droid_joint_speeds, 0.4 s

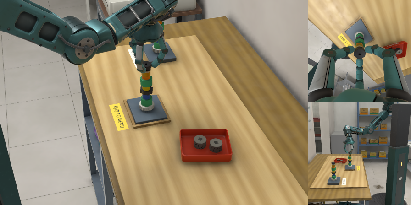R joints -82 41 61 40 -100 97, 88 518 192, 1 0 -100, 99 -13 1, 32, tips 0 -24 152, 21 12 151, -21 12 152. Torso joints 822. Base. Camera 878 -333 962, -52 59 -62, 75 67 0

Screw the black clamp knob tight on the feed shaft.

[-0.07, 0.55, -1.12, -0.34, -0.47, -1.59, 0.84, 0.000, 0.012, -0.003, -0.010, -0.007, -0.004, 0.016, -0.008, -0.005, 0.000, 0.000, 0.000, 0.000]
